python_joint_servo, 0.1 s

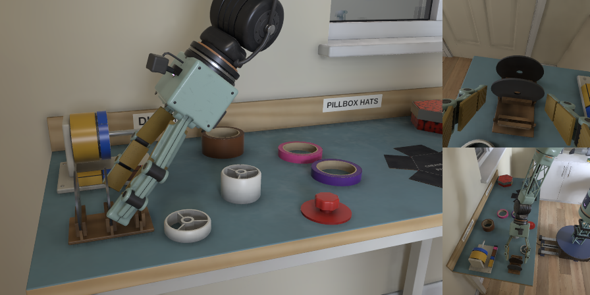R joints -33 59 103 98 32 31, 672 636 59, 0 62 -78, 100 0 0, 111. Torso joints 225. Camera 52 663 350, 90 -28 -34, -30 -95 0
arm.servo_j([-0.584, 1.021, 1.794, 1.711, 0.554, 0.539])
arm.gripper.move(0.111)
torso.move(0.225)

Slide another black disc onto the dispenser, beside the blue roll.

arm.servo_j([-0.584, 1.022, 1.793, 1.708, 0.554, 0.542])
arm.gripper.move(0.085)
